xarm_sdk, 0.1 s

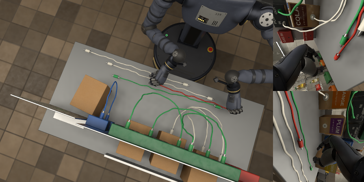R 450 -175 79, 20 -71 -67, 96 28 0, 14, tips 15 26 125, 15 67 125, 6 43 74, -10 40 66, -21 39 59. L 451 337 92, 8 74 -67, -99 11 0, 14, tips 15 -26 124, 15 -68 125, 6 -43 74, -10 -41 66, -21 -39 60. Base. Camera 733 -136 1345, -15 -7 -99, -34 94 -2
right.set_servo_cartesian([450.2, -175.4, 78.8, 180.0, 47.7, 106.0])
right.set_gripper_position(125)
right.move_thumb(15.3, 26.0, 124.7)
right.move_index(15.3, 67.3, 125.4)
right.move_middle(6.2, 43.0, 73.6)
right.move_ring(-9.8, 39.9, 66.1)
right.move_little(-20.9, 39.0, 59.4)
left.set_servo_cartesian([450.7, 337.2, 91.9, 179.6, 48.0, -96.4])
left.set_gripper_position(127)
left.move_thumb(14.9, -26.1, 124.1)
left.move_index(15.3, -67.6, 125.4)
left.move_middle(5.9, -43.3, 73.8)
left.move_ring(-9.7, -40.5, 65.8)
left.move_little(-21.5, -39.3, 59.8)
base.move(0.0, 0.0, 0.0)

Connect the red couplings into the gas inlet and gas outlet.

right.set_servo_cartesian([450.4, -155.2, 74.4, 180.4, 47.7, 97.3])
right.set_gripper_position(127)
right.move_thumb(15.2, 26.1, 124.7)
right.move_index(15.6, 67.1, 125.4)
right.move_middle(6.1, 43.2, 73.8)
right.move_ring(-9.9, 40.6, 65.3)
right.move_little(-20.6, 39.0, 59.4)
left.set_servo_cartesian([451.2, 336.7, 79.7, 179.6, 47.9, -96.5])
left.set_gripper_position(130)
left.move_thumb(14.8, -26.0, 124.2)
left.move_index(15.2, -68.0, 125.4)
left.move_middle(5.7, -44.0, 73.2)
left.move_ring(-9.8, -40.4, 65.9)
left.move_little(-21.3, -39.3, 59.9)
base.move(0.1, 0.0, 0.0)
